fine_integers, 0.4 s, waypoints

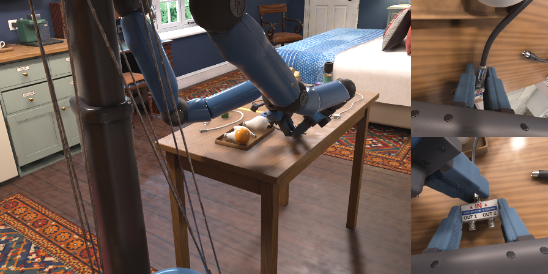R 598 35 32, -22 60 -77, 94 33 -1, 54. L 581 72 25, 50 -4 -87, 84 29 47, 18. Base. Camera -383 -887 559, 49 78 -38, 84 -55 -5
59766,3510,3196,-14597,-20542,-5244,5395,58147,7171,2480,16075,21374,3815,1769,0,0,0

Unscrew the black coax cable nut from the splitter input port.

59763,3506,3216,-14594,-20536,-5254,4415,58221,7296,2472,16522,22458,1833,669,13,4,2
